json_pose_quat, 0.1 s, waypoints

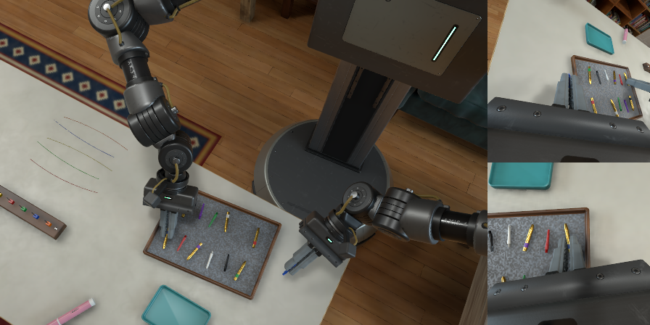R 591 -304 22, 58 13 -80, 22 -98 0, 6. L 556 -15 62, 72 -41 -56, -24 -91 35, 4. Camera 826 -57 1033, -42 -14 -90, -41 91 5
{"right": {"position": [0.591, -0.304, 0.022], "rotation": [0.035, -0.944, -0.106, -0.312], "gripper": 0.006}, "left": {"position": [0.556, -0.015, 0.062], "rotation": [0.213, 0.883, -0.035, 0.418], "gripper": 0.004}}

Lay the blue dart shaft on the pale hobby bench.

{"right": {"position": [0.591, -0.305, 0.022], "gripper": 0.000}, "left": {"position": [0.556, -0.007, 0.054], "rotation": [0.153, 0.870, -0.151, 0.444], "gripper": 0.000}}
